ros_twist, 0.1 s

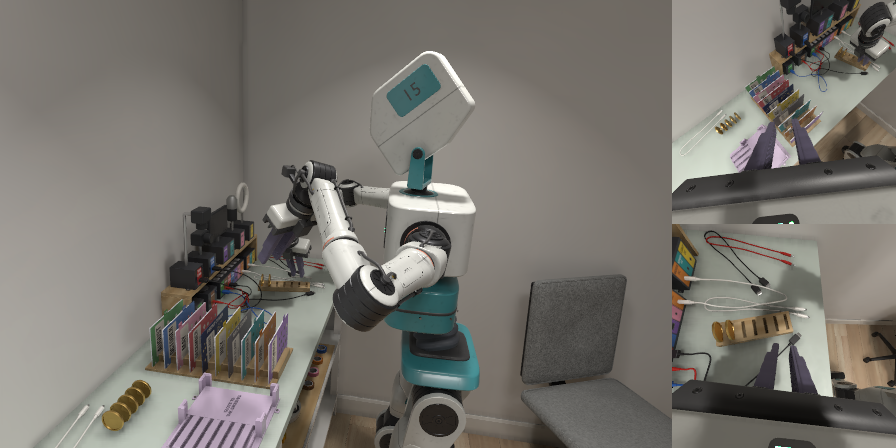R 453 -316 105, -8 -48 -87, -99 16 1, 20. L 408 212 370, 47 -33 -82, -57 -82 0, 30. Base. Camera 128 1218 767, 12 -95 -29, -99 -14 5

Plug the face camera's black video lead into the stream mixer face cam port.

right_twist: {linear: {x: -0.044, y: -0.033, z: -0.086}, angular: {x: -0.22, y: 0.07, z: -0.67}}
right_gripper: {position: 0.020}
left_twist: {linear: {x: 0.000, y: 0.000, z: 0.000}, angular: {x: 0.00, y: 0.00, z: 0.00}}
left_gripper: {position: 0.030}
cmd_vel: {linear: {x: 0.000, y: 0.000}, angular: {z: 0.00}}
